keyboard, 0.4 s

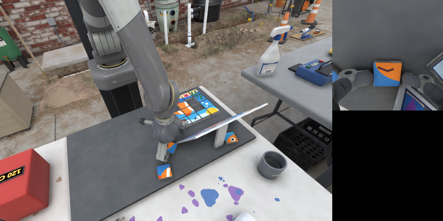R -31 566 387, 2 100 6, 36 -7 93, 49, tips 0 -37 159, 30 122 159, 0 35 161, -30 124 158. Base. Camera 590, -6 69 73, 100 8 0

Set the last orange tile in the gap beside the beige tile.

> x11 thumb 0 5 -2 middle 0 -7 -1
